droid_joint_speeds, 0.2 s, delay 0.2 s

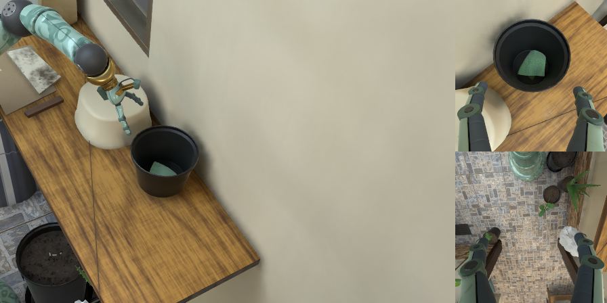R joints 126 5 -81 62 118 -115 -23, 357 32 236, 0 0 -100, 0 100 0, 83, tips 0 -50 96, 0 49 97. L joints 4 128 -3 80 -74 68 -51, 355 519 198, 40 41 -82, 72 -69 0, 83, tips 0 49 96, 0 -49 97. Torso joints 564. Camera 1157 64 1156, -48 46 -74, 55 82 16

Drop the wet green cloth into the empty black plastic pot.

[0.00, 0.00, 0.00, -0.01, 0.00, 0.00, -0.01, 0.00, 0.000, 0.000, 0.000, 0.000, 0.000, 0.000, 0.01, 0.01, 0.01, 0.00, 0.01, 0.02, 0.00, 0.00, 0.000, 0.000, 0.000, 0.000, 0.000, 0.000, 0.000]
